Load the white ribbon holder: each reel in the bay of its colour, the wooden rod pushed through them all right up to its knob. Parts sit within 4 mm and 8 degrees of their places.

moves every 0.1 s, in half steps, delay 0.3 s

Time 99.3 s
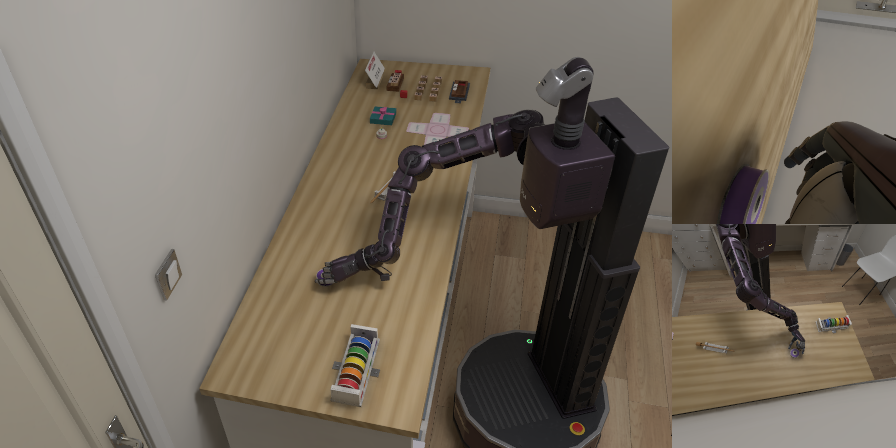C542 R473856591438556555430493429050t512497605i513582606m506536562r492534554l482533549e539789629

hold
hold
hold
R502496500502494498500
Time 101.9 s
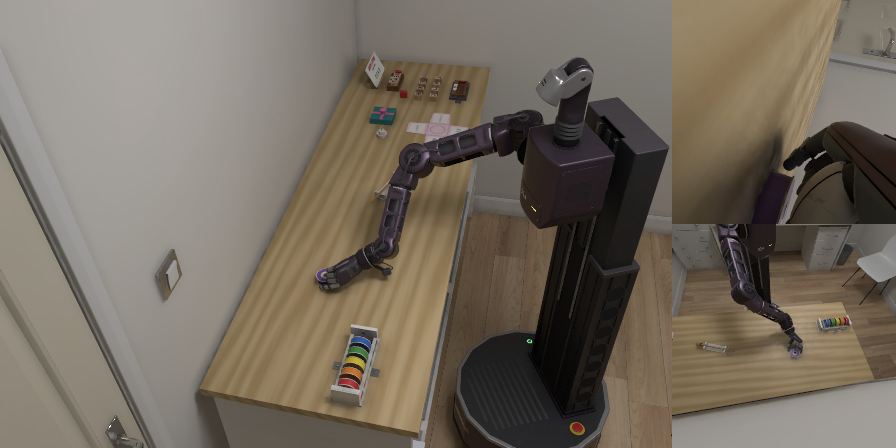C542 R474863591430556544446500416041t512503605i512575606m506536562r492534555l482533550e541792635

Rt501511499i501488499m500500498r500500498l500500498
Rt501515498i501483498m500500497l501500498
R502500500m500500497r500500498
R502488500t500516498i501484498m500500497r500500498l501501498
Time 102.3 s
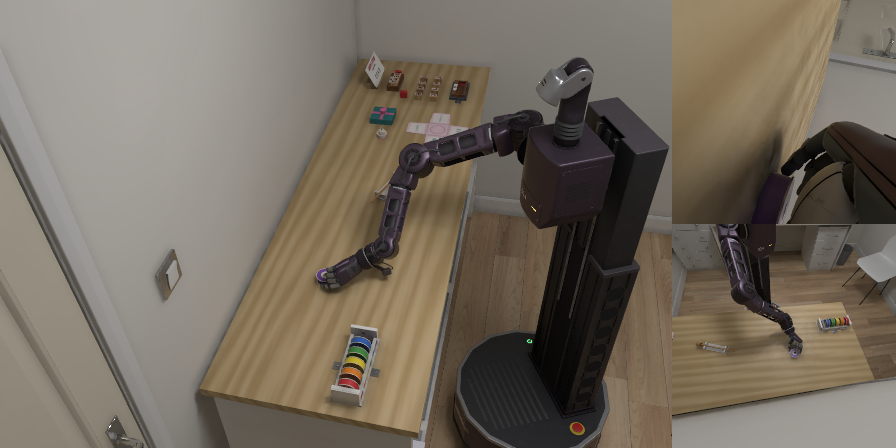C542 R474863592430556544446500416033t513508605i513570606m506536562r492534555l482533550e541791635

R502466498m500500497r500500498
R502452494492506498500i502483498r500500498l500500498
R505450486482512493500t501516498i502484498m500500497r500500498l500500498e491464512
R509454476476518489500
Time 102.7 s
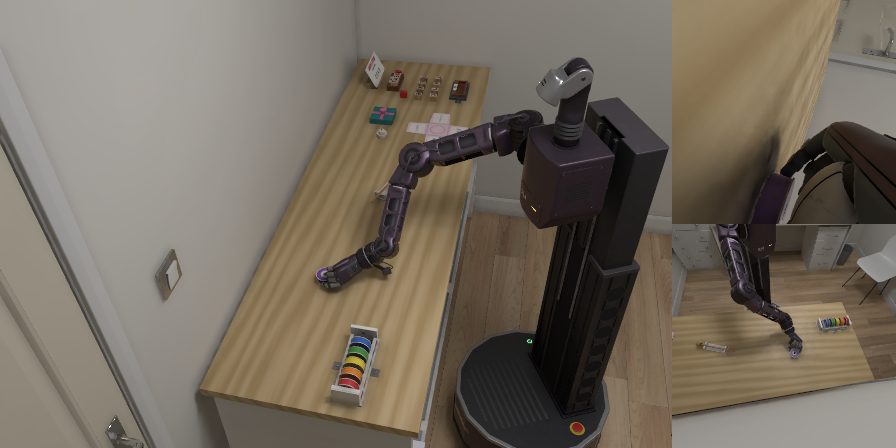C542 R473861592430556545446500416030t513510604i512568605m506536558r492534552l483533547e540791636

R514456465472522489500m500500498r500500498l500500498
R516462459470522489500
R518466455471522487500m500501499r500501498l500501499
R518470451471522487500
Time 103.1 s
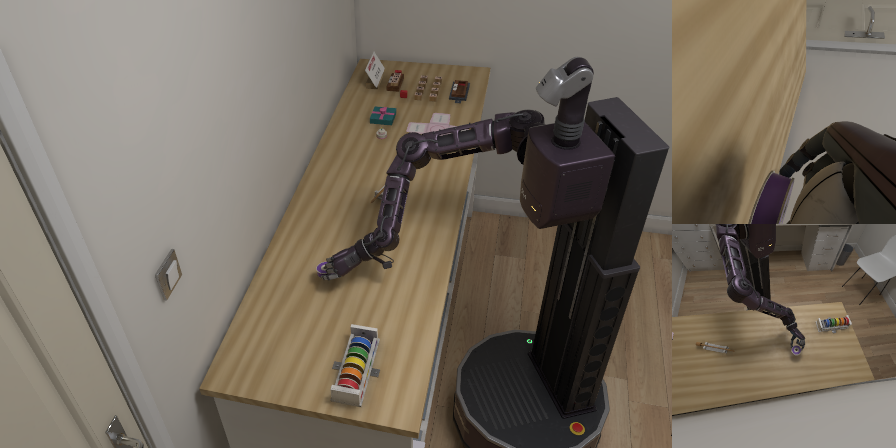C542 R475852588438565543438492422030t513510604i513568605m506536555r492534550l482534545e539785638

R518472449470522489500
R520474447470522489500e497498474
R520476447470522489500m500501499r500501499l500501499e497498472
R520478447470522489500e499502472
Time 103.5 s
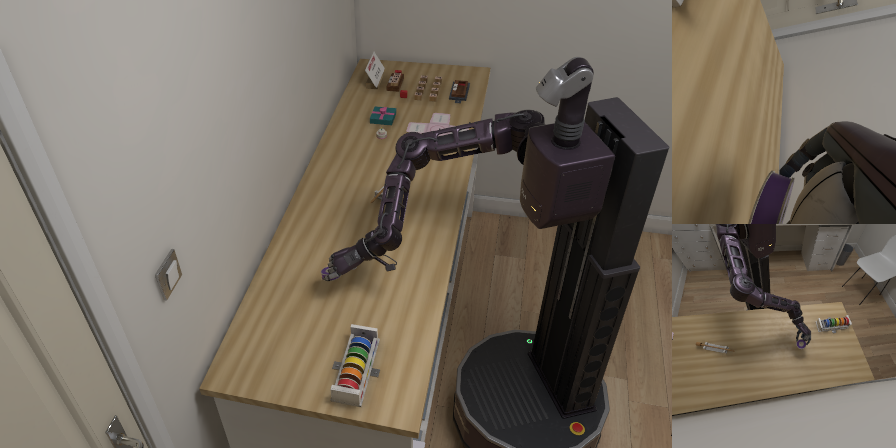C542 R478846579451579536425483436030t513510604i513568605m506537553r492535548l482534544e538783635

R523480445470522489500e501506470
R523482445470522489500e501506468
R523484445470522489500e503508470
R523486445470522489500e504510466
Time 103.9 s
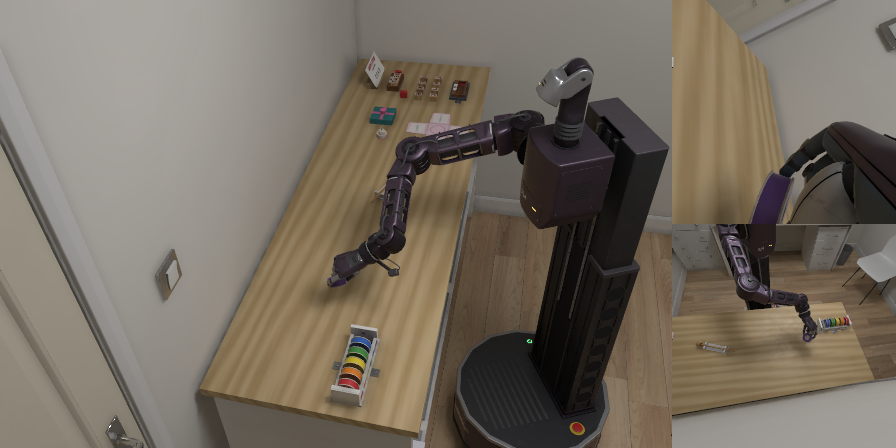C542 R482842567463589525415478453031t513510604i513568605m506538553r492536547l482535543e538783630

R523488445470522489500
R522490447470522489500
R522492447470522489500
R522494447470522489500
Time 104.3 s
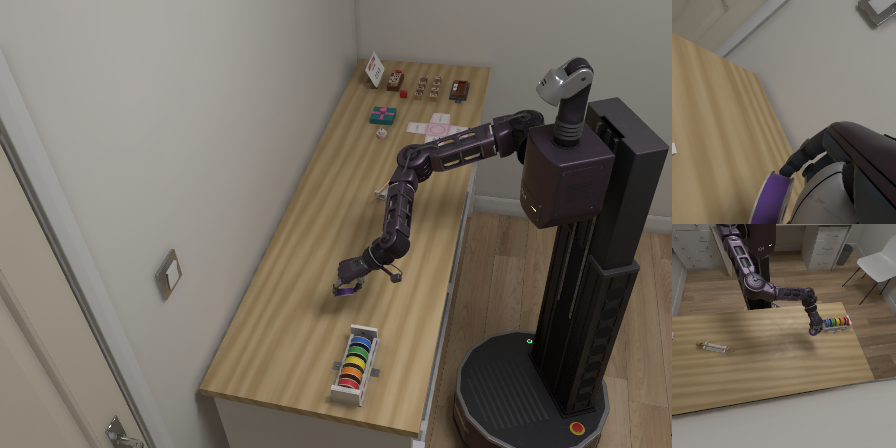C542 R487839556473596510407477472031t513510604i513568605m506538552r492536547l482535543e538784623

R522496449470522489500
R522498453470522489500
R520502455470520489500e509514468
R520506457470520491500e511514472
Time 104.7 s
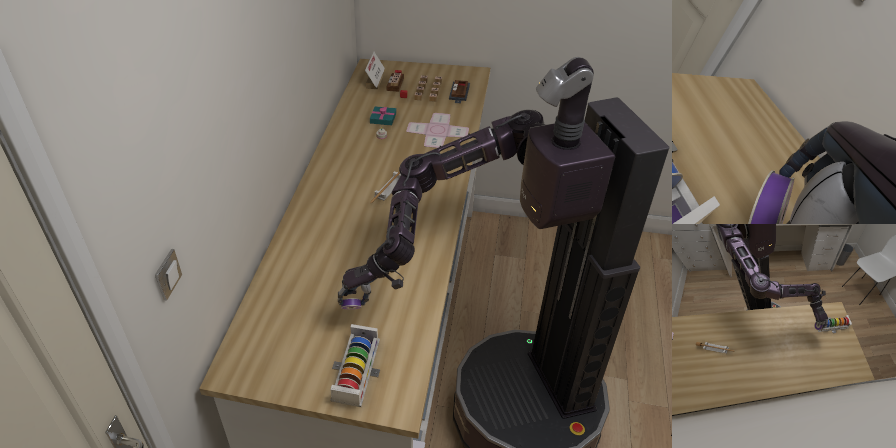C542 R491838544482598492402482493031t513510604i513568605m506538552r492536547l482535543e540788616

R518512461470522491500
R515516469472522489500
R511520478474518489500
R507526488480514493500
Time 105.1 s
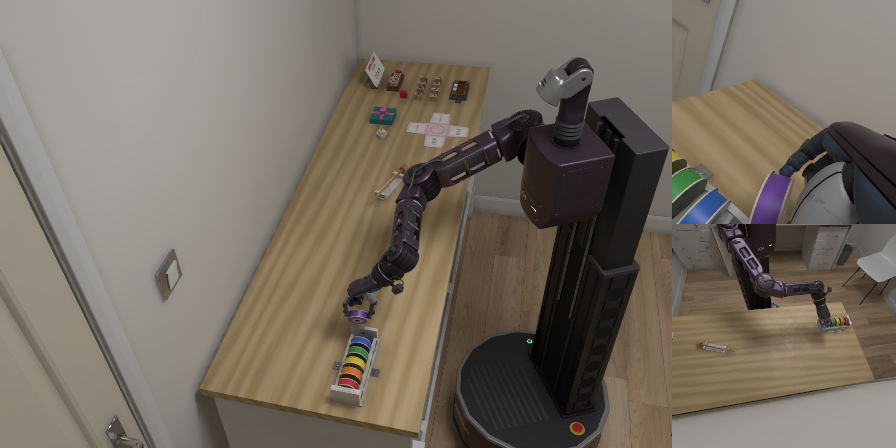C542 R495839534487596474401490511031t513510604i513568605m506538552r492536547l482535543e542791609

R504534494490508498500
R504530498496502500500
hold
R502502500500500500500
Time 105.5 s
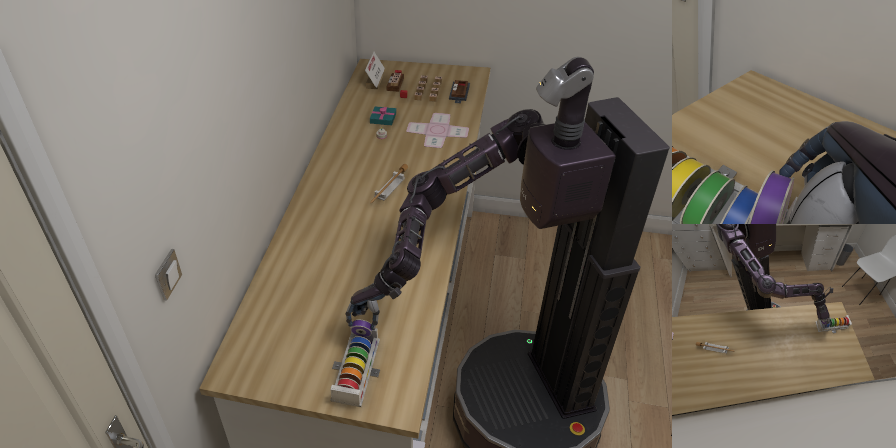C542 R497843530489591460403499524031t513510604i513568605m506538552r492536547l482535543e545796607

hold
hold
R500504500504502498500t502517498
R500508502506504498500
R502508502506504498500
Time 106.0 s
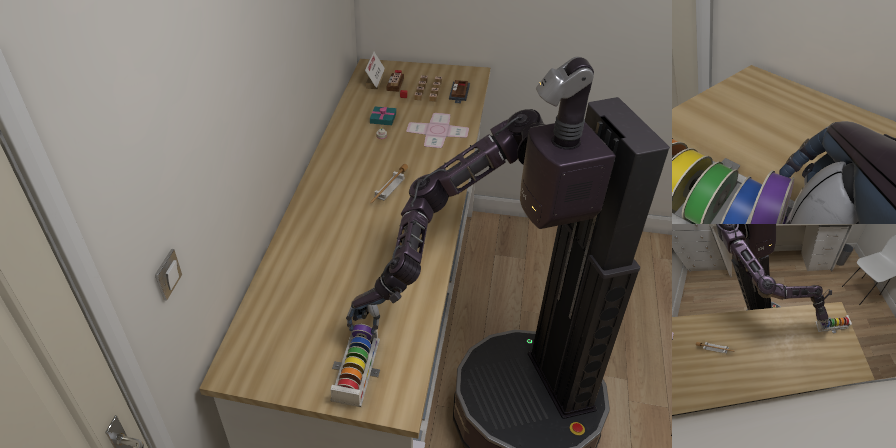C542 R497846530489591459403500524031t513510604i513568605m506538552r492536547l482535543e546799606

R502506502
R502504504
R504504504
R504504502
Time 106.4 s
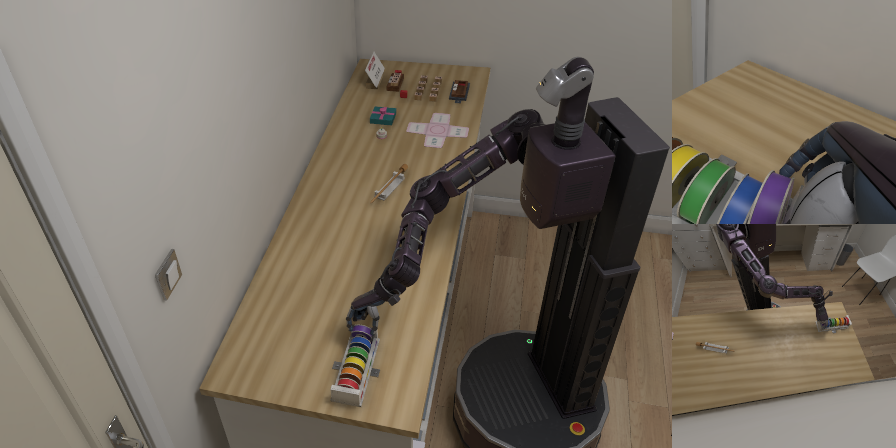C542 R497848530490592462404500526031t513510605i513568605m506538552r492536547l482535543e547799604

R502506500
hold
hold
hold
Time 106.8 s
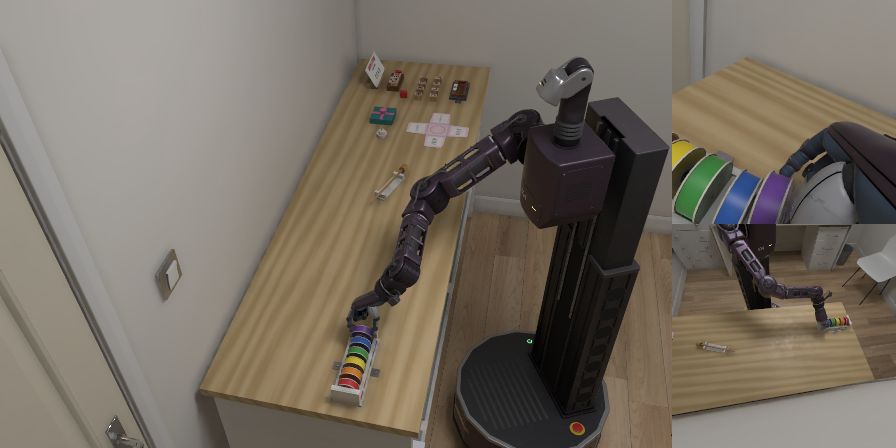C542 R497849531490592463404500526031t513510605i513568605m506538552r492536547l482535543e547799605

R504504498498498502500
R504508498496498502500
R502510502490498504500
R502510506484500503500
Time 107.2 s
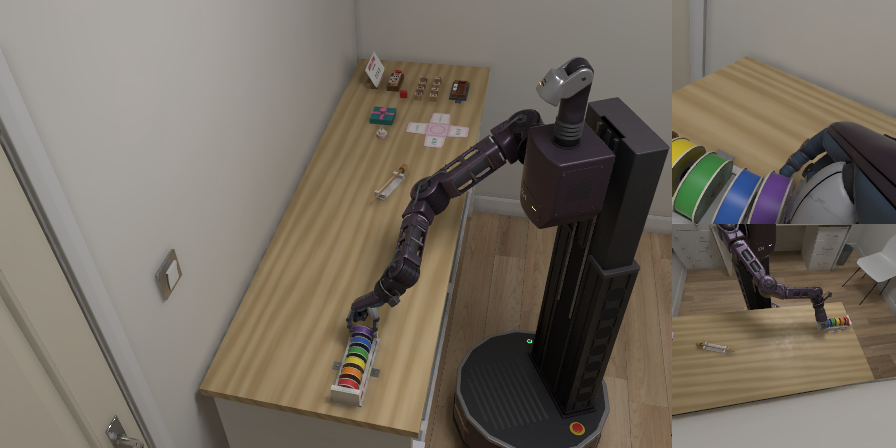C542 R497850531490592463404500526031t513510605i513568605m506538552r492536547l482535543e547799605

R504512510484500503500
R504510508486500503500e499512524
R504506504490500504500
R502502500
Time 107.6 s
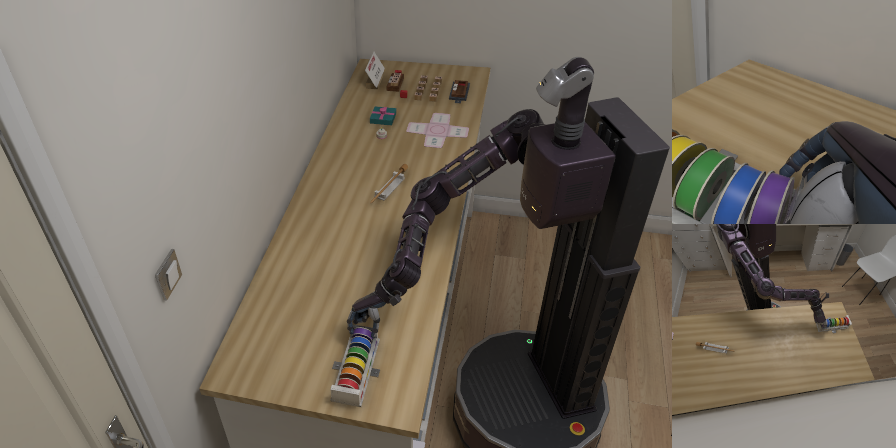C542 R497852531488589455403500525031t513510605i513568605m506538552r492536547l482535543e548802608

hold
hold
Rt501512499i501488499
Rt500504500i500496500
